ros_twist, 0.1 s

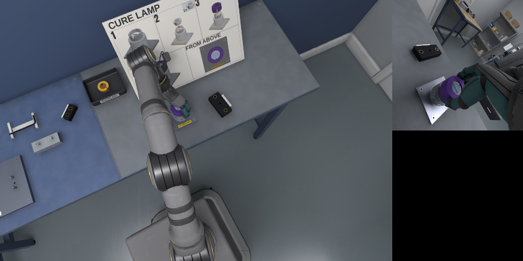R 458 -158 76, 0 0 -100, -93 -36 0, 46, tips 10 10 104, 19 68 105, 3 68 105. Base. Camera 136 -56 904, 26 -13 -96, -47 -88 0

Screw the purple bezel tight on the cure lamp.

twist: {linear: {x: -0.001, y: 0.004, z: -0.004}, angular: {x: 0.00, y: 0.01, z: 0.09}}
gripper: {position: 0.032}
thumb: {thumb_x: -0.038, thumb_y: -0.061, thumb_z: 0.005}
index: {index_x: 0.009, index_y: 0.046, index_z: 0.005}
middle: {middle_x: 0.000, middle_y: 0.025, middle_z: 0.005}
cmd_vel: {linear: {x: 0.000, y: 0.000}, angular: {z: 0.00}}
